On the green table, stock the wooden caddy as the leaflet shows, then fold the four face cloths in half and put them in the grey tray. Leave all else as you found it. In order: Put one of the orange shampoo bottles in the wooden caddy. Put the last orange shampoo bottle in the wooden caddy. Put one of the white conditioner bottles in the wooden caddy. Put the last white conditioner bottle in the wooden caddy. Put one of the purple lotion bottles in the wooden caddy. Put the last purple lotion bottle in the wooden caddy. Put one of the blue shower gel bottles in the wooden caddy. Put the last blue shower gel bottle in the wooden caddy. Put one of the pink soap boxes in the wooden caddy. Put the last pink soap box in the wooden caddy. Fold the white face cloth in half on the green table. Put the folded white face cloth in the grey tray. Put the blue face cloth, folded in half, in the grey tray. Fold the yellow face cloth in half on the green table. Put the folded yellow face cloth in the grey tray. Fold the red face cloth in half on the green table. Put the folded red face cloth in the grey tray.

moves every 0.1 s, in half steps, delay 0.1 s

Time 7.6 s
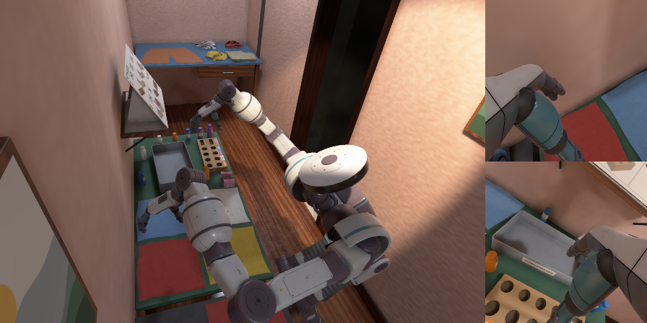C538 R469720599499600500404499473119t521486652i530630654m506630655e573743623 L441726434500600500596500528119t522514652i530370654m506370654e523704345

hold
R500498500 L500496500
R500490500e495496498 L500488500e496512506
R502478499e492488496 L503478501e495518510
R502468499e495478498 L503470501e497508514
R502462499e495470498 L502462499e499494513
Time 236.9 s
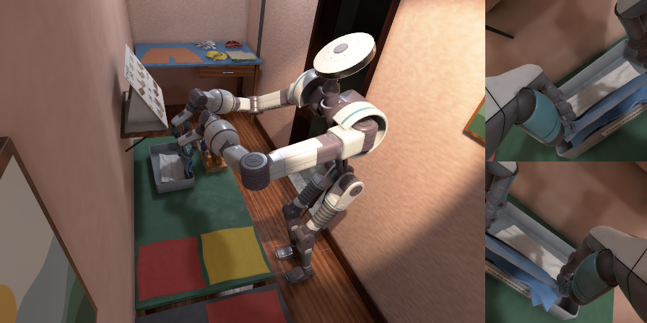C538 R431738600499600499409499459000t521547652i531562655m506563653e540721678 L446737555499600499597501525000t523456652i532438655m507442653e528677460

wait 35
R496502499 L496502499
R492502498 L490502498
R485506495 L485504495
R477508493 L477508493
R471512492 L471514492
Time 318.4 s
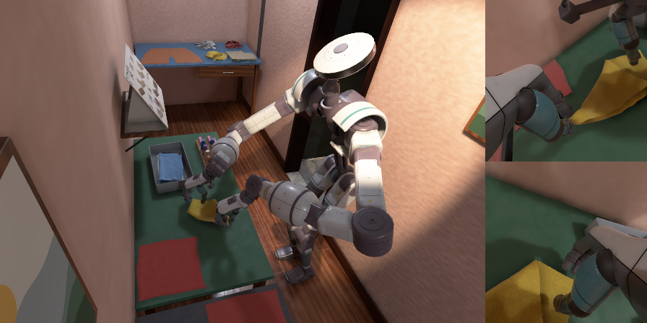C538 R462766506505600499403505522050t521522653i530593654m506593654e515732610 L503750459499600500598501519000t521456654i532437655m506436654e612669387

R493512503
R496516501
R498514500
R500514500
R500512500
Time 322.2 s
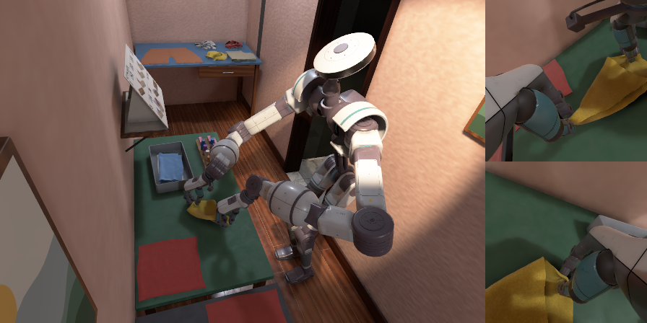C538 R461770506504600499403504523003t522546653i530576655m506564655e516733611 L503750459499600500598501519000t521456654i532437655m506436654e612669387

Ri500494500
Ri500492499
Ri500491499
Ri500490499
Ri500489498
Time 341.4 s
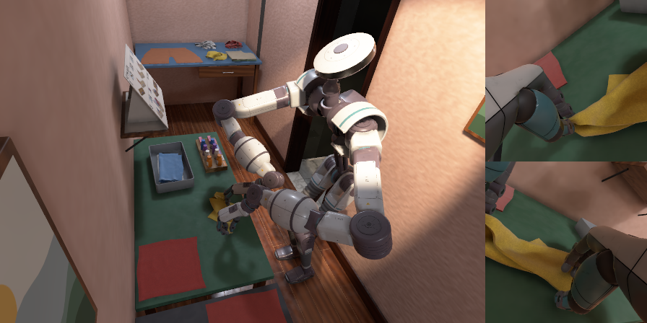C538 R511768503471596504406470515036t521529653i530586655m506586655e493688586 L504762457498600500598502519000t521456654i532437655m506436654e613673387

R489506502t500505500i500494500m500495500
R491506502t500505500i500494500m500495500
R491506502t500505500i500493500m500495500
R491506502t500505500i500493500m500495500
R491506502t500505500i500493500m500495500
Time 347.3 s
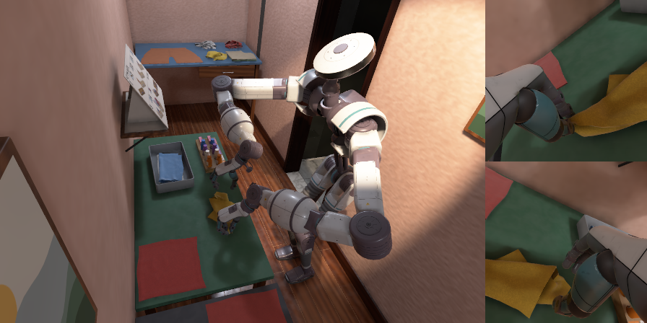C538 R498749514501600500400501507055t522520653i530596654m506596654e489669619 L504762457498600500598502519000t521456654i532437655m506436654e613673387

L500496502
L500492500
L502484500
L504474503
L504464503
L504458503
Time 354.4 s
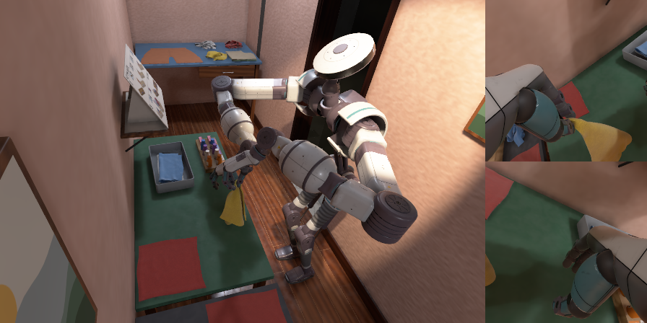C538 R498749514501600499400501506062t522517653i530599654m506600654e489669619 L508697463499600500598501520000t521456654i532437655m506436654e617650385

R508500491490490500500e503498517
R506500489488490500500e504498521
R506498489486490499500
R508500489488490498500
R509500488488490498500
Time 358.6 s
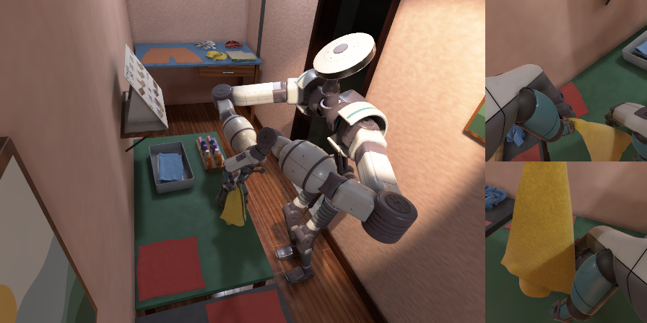C538 R510749481509593463404499473075t521510653i530605654m506606654e490679614 L508697463499600500598501519000t521456654i532437655m506436654e617650385

Rt500506500i500494500
Rt500504500i500495500m500495500
Rt500504500i500495500m500496500
Ri500495500m500495500
Rt500504500i500495500m500496500
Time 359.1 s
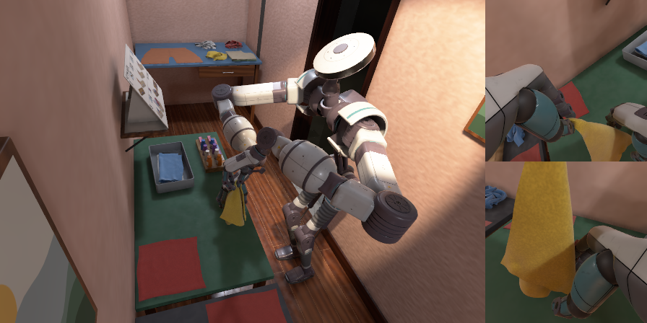C538 R510749481509593463404499473058t522519653i530596654m506598654e490679614 L508697463499600500598501519000t521456654i532437655m506436654e617650385

Rt500504500i500496500m500496500
Rt500504500i500496500m500496500
Rt500504500i500496500m500496500
Rt500504500i500496500m500496500
Rt500504500i500496500m500496500
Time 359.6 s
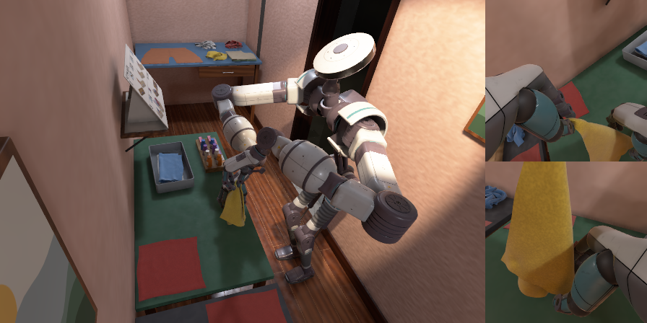C538 R510749481509593463404499473047t522524653i530590654m506592654e490679614 L508697463499600500598501520000t521456654i532437655m506436654e617650385

Rt499504500i500496500m500496500
Rt499504500i500496500m500496500
Rt500504500i500496500m500496500
Rt500505500i500496500m500496500
Rt500505500i500496500m500496500
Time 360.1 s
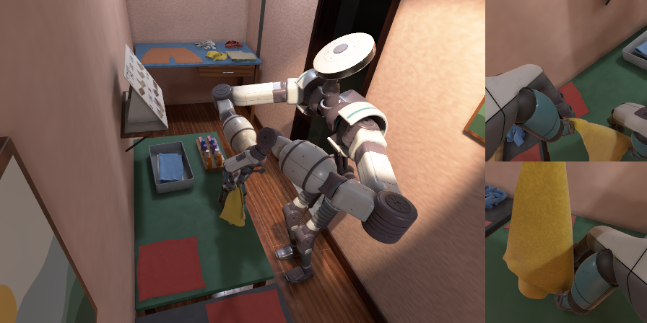C538 R510749481509593463404499473034t521529653i530583654m506586654e490679614 L508697463499600500598501519000t521456654i532437655m506436654e617650385

Rt500505500i500496500m500496500
Rt500505500i500496500m500496500
Rt500504500i500496500m500496500
Rt500505500i500496500m500496500
Rt500505500i500496500m500496500
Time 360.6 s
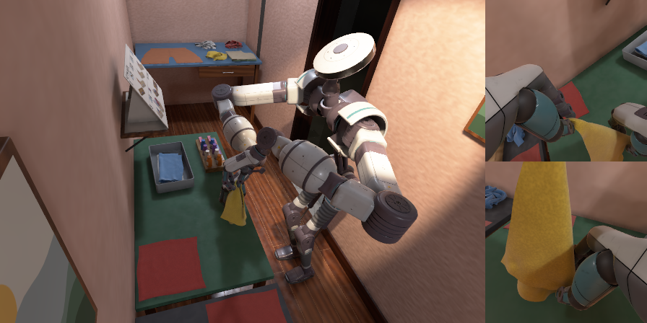C538 R510749481509593463404499473020t522537653i530577654m506579654e490679614 L508697463499600500598501519000t521456654i532437655m506436654e617650385

Rt500505500i500496500m500496500
Rt500505500i500496500m500496500
Rt500505500i500495500m500496500
Rt500505500i500495500m500496500
Rt500505500i500495500m500496500
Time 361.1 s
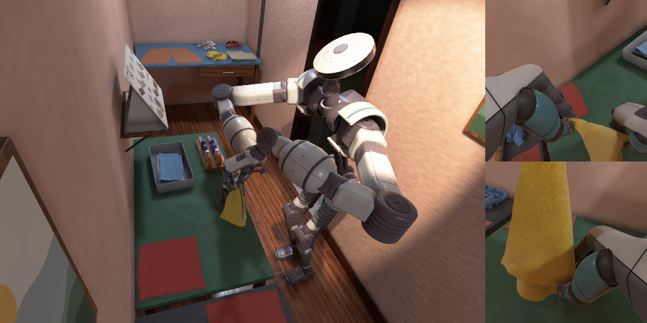C538 R510749481509593463404499473007t522544654i530571655m506573654e490679614 L508697463499600500598501519000t521456654i532437655m506436654e617650385

Rt499506500i500494500m500496501
Rt499507499i500493499m500495500
Rt500503499i500494499m500495500
Ri500497498m500494499
Rm500494499
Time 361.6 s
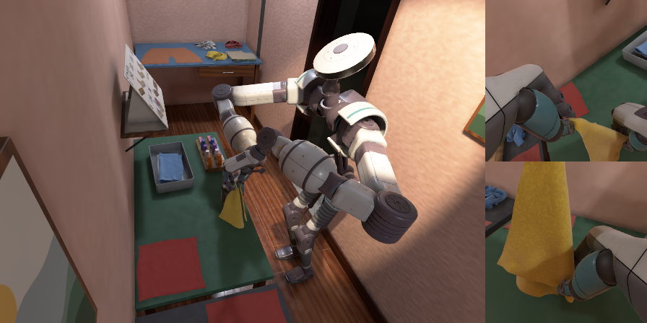C538 R510749481509593463404499473002t521544655i530567656m506566655e490679614 L508697463499600500598501520000t521456654i532437655m506436654e617650385

Rt500512497i499492498m500498499
Rt502523493i499485496m500495497
Rt503533488i498479492m501492495
Rt504536485i498477489m501490494
Ri500477490
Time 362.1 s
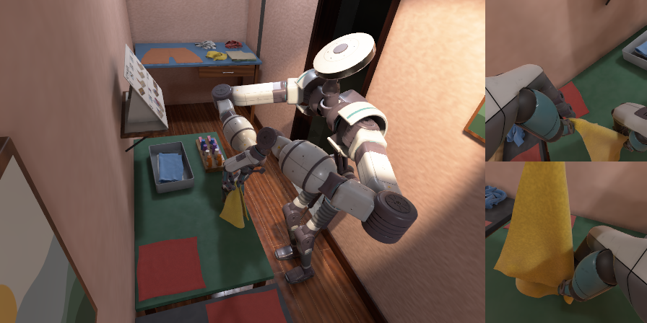C538 R510749481509593463404499473000t520546655i529565656m506565655e490679614 L508697463499600500598501519000t521456654i532437655m506436654e617650385

hold
hold
hold
hold
hold
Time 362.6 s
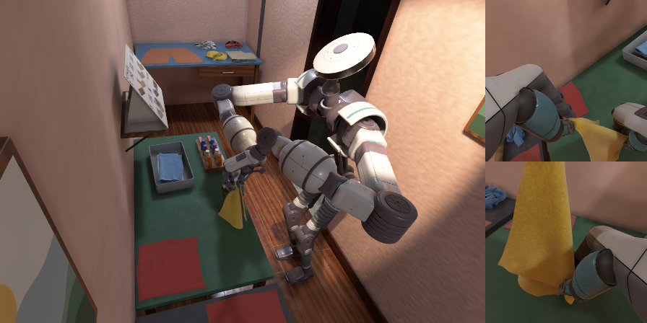C538 R510749481509593463404499473000t520547654i528566656m506565654e490679614 L508697463499600500598501519000t521456654i532437655m506436654e617650385

hold
hold
hold
hold
hold
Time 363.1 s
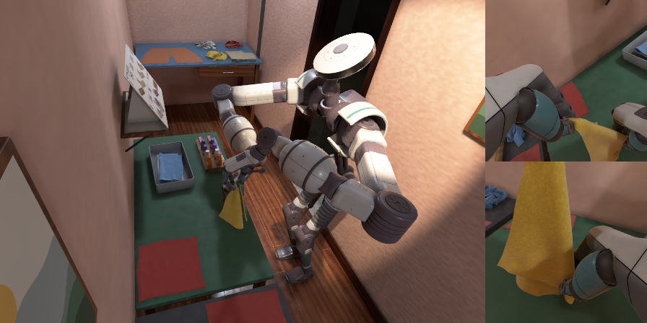C538 R510749481509593463404499473000t520547654i528566656m506565654e490679614 L508697463499600500598501519000t521456654i532437655m506436654e617650385

hold
hold
hold
hold
hold
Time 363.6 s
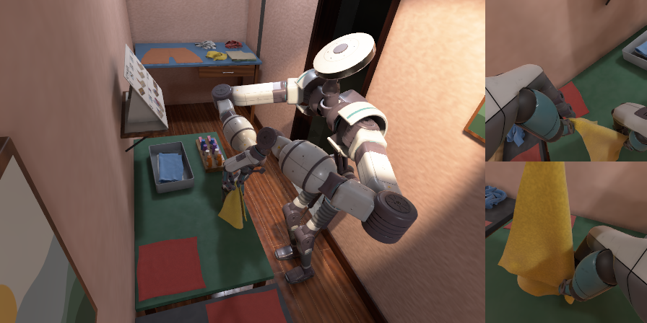C538 R510749481509593463404499473000t520547654i528566656m506565654e490679614 L508697463499600500598501519000t521456654i532437655m506436654e617650385

hold
hold
hold
hold
hold
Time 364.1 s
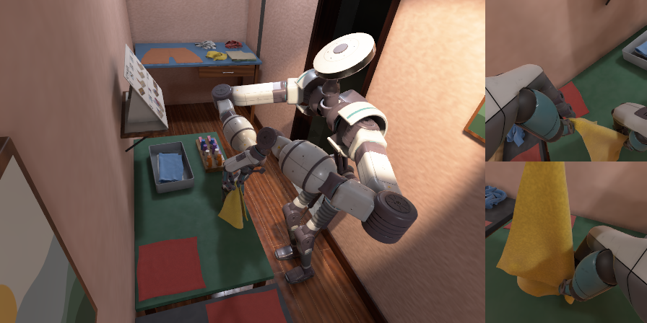C538 R510749481509593463404499473000t520547654i528566656m506565654e490679614 L508697463499600500598501519000t521456654i532437655m506436654e617650385

hold
R498498502
R495496505502500500500 L498502500
R490492510504500501500 L496504499
R487488514506500501500 L496504497
R479484520507500504500 L495506497
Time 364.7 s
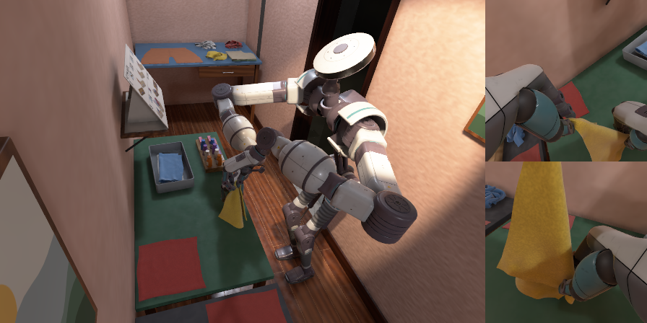C538 R509748482509593465404499473000t520547654i528566656m506565654e490678615 L508697462499600500598501520000t521456654i532437655m506436654e616650385

R476482526511500504500e496464511 L493508496
R474478529514500503500e496458511 L489510496
R470474528514500503500e495456515 L487510493
R469474530514500503500e497460516 L487514493
R469472530514500503500e497456516 L485514493
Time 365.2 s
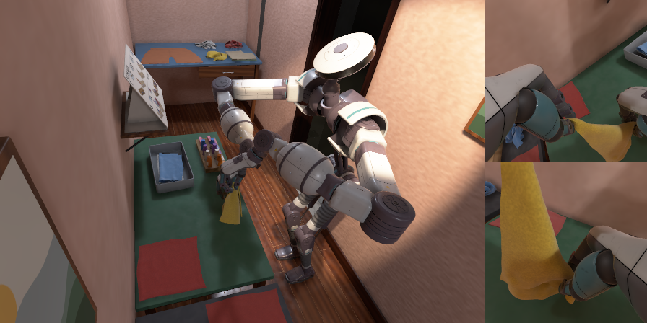C538 R502743489506596474404499473000t520547654i528566656m506565654e489669619 L506699461499600500598501520000t521456654i532437655m506436654e615651385

R467470530513500505500 L483514494
R470470528513500505500 L482516496
R470468526514500503500 L480516496
R470466525514500503500 L480518496
R471464523514500503500e501456506 L482518496
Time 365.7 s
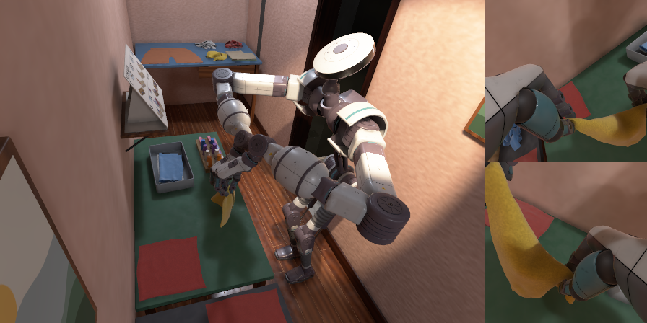C538 R493734499502599487404499473000t520547654i528566656m506565654e489657624 L500704460499600500598501519000t521456654i532437655m506436654e612653386

R471462523513500505500e501454504 L482516496
R473462521513500505500e502458502 L484514499
R473462521514500503500e504462503 L485514501
R472458519514500503500e504460501 L485512501
R474460519513500505500 L488512500
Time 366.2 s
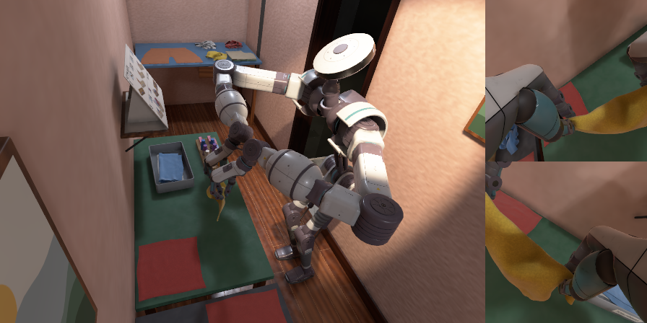C538 R486725505499600498404499473000t520547654i528566656m506565654e489648625 L496708459499600500598501519000t521456654i532437655m506436654e609654386

R476466516514500503500 L492514500
R477464514512500502500 L490508500
R481468512509500504500 L492506500
R483476513507500504500 L494506501
R486480509508500502500 L494504501
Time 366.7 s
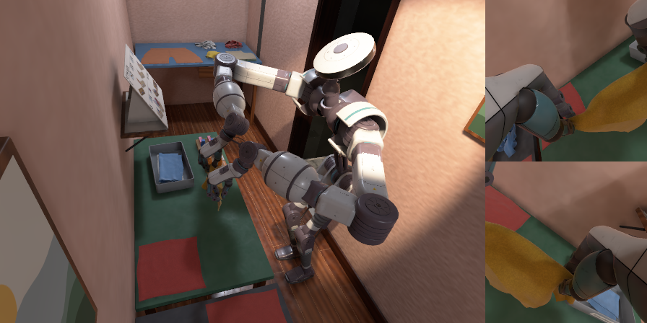C538 R480715509496600508404499473000t520547654i528566656m506565654e490640625 L493710459499600500598501520000t521456654i532437655m506436654e607655387

R490484508506500501500e502480498 L494504501
R493490505
R495494503502500500500
L500500500
hold
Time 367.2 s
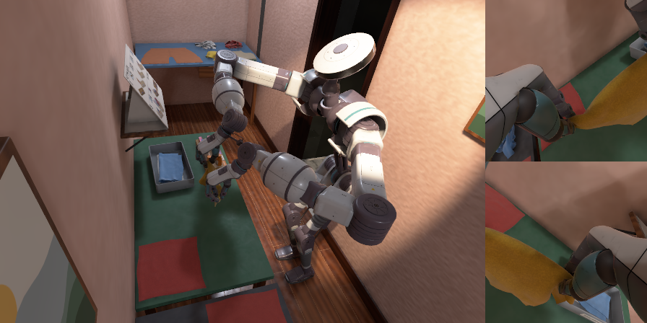C538 R477712512495599512404499472000t520547654i528566656m506565654e491636625 L492711459499600500598501520000t521456654i532437655m506436654e606656387

hold
hold
hold
hold
hold
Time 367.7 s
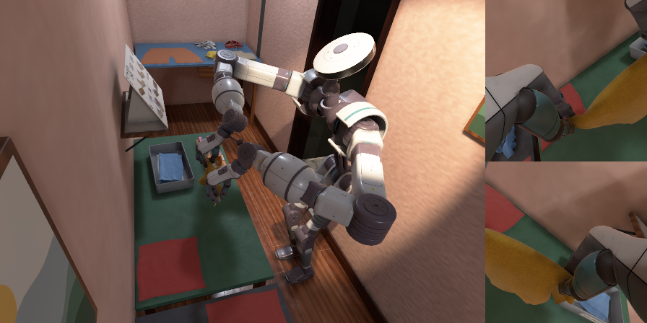C538 R477712512495599513404499472000t520547654i528566656m506565654e491636625 L492711459499600500598501520000t521456654i532437655m506436654e606656387

hold
hold
Re496532507
Re494564511
Re493578507
R500500500e495578505 Le498496500
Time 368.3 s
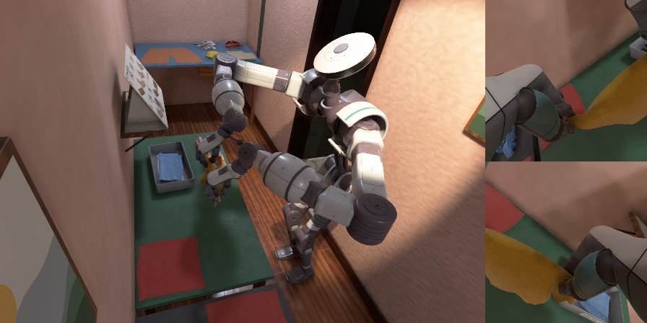C538 R477711511495599512404499472000t520547654i528566656m506565654e490643626 L492711459499600500598501520000t521456654i532437655m506436654e606656387

Re498576502
Re502572500
Re502576498
Re505576495
Re506576493
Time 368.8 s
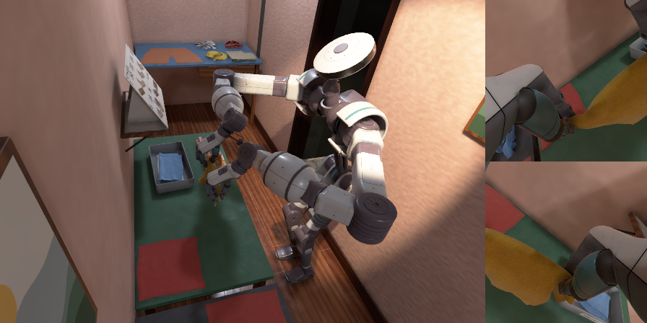C538 R477711511495599512404499473000t520547654i528566656m506565654e490663627 L492711459499600500598501520000t521456654i532437655m506436654e606655387

Re508572489
R500504498e511574488
Re511572484
Re514572482
R500502500e516572481
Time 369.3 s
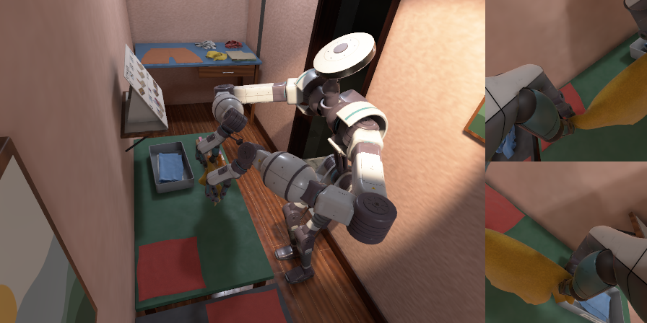C538 R477712511496599512404499473000t520547654i528566656m506565654e493687623 L492712459499600500598501520000t521456654i532437655m506436654e606655387

Re519568479
Re521568476
Re522568474
Re524566472
Re524562470
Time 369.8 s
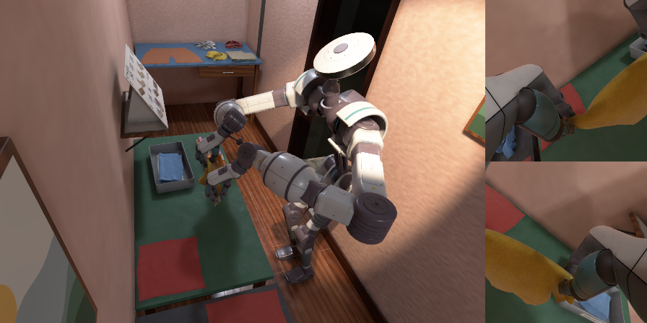C538 R477711512496599512404499473000t520547654i528566656m506565654e498702618 L492711459499600500598501520000t521456654i532437655m506436654e606655387

Re522548474
hold
hold
hold
hold
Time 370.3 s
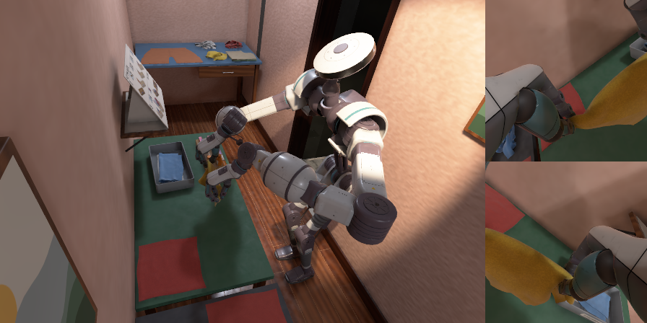C538 R477712512495599513404499473000t520547654i528566656m506565654e502712613 L492711459499600500598501520000t521456654i532437655m506436654e606655387

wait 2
R494500499 L494500499
R486502497e492484509 L487502495
R473506492e485470513 L473504492
R459506490e488474510 L460508488
R448510485e492486498 L448510485
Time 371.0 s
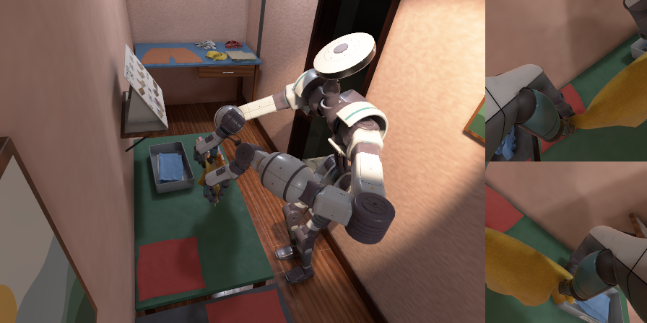C538 R474712511495599513404499473000t520547654i528566656m506565654e500708615 L489712458499600500598501519000t521456654i532437655m506436654e604655388

R440510482 L440510484
R439512481 L437510481
R437510481 L437510481
R436510483 L438510483e460500516
R436510483 L438510483
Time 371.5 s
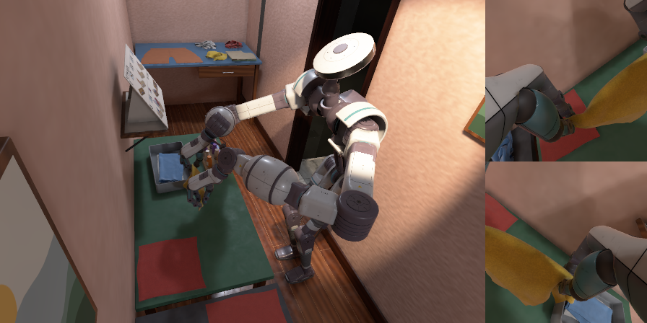C538 R458715506496599514404500473000t520547654i528566656m506565654e498705612 L473714454499600500598501520000t521456654i532437655m506436654e594657391

R436510483 L437510481
R437514481e495488487 L437514481
R437514481 L436514483
R442516482 L442516484
R462536488 L462534488e475510513
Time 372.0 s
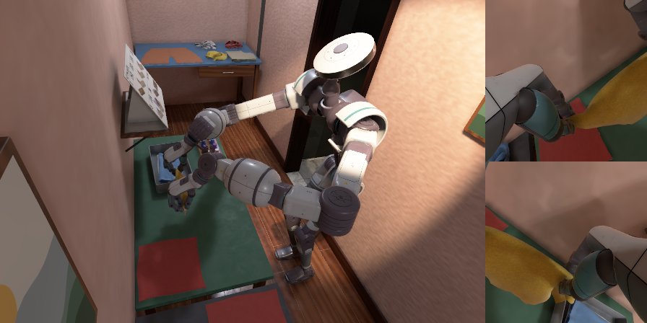C538 R441718501496599513404500473000t520547654i528566656m506565654e497702607 L456717449499600501598501520000t521456654i532437655m506436654e583658396

R485552495 L485550495
R511558504 L512556502
R531552508 L531552508
R546542514 L544542513
R556534516e516526532 L554536515
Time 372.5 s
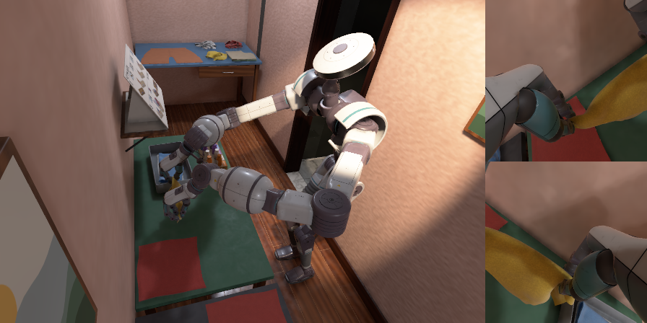C538 R440732501495599513404499473000t520547654i528566656m506565654e500710609 L455731448499600500598501520000t521456654i532437655m506436654e583664396

R560526516e514522531 L560526518
R561520519500498500500e514522530 L562520517
R562520517e515524526 L563520519
R560516516e514520523 L562516517
R562516517e514520519 L561518519
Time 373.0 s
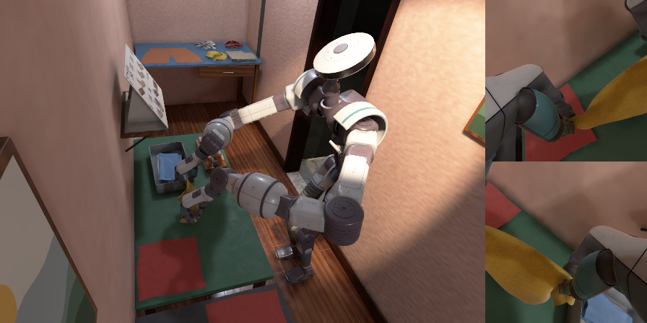C538 R456738505494599512404498472000t520547654i528566656m506565654e505716617 L471737453498600500598502520000t521456654i532437655m506436654e593666392

R564516517e514520519 L562518517
R563518519e514520519 L562516517
R561516519e515520517 L561516519
R558514516e514518513 L560516518
R556514516e514516511 L556516516
